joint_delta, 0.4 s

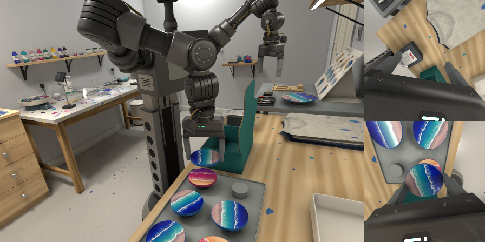R joints 114 37 -128 108 -62 10 -148, 511 -309 116, 1 -1 -100, -82 -57 -1, 88. L joints 138 28 -126 123 -59 30 -116, 439 219 270, 0 0 -100, 91 -43 0, 110. Torso joints 723. Base. Camera 879 -711 449, -70 61 -37, 68 73 -8

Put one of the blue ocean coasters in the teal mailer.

R499447533631509462503493 L500500500500500499500500 B500500500
